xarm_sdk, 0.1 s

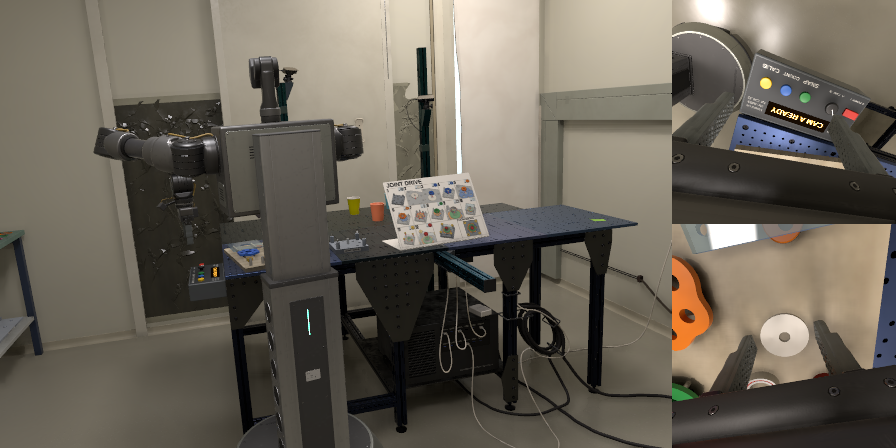R 626 -139 30, -1 0 -100, 100 9 -1, 62. L 413 265 148, 0 0 -100, 100 0 0, 102. Base. Camera -1632 426 574, 92 -34 -20, -36 -93 -7
right.set_servo_cartesian([625.6, -139.3, 29.8, -179.7, 0.0, 95.3])
right.set_gripper_position(482)
left.set_servo_cartesian([412.7, 265.2, 148.0, -180.0, 0.0, 90.0])
left.set_gripper_position(785)
base.move(0.0, 0.0, 0.0)

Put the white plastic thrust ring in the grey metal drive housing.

right.set_servo_cartesian([626.0, -139.1, 29.4, -179.8, 0.0, 95.3])
right.set_gripper_position(296)
left.set_servo_cartesian([412.5, 265.0, 148.1, -180.0, 0.0, 90.0])
base.move(-0.2, 0.0, 0.0)
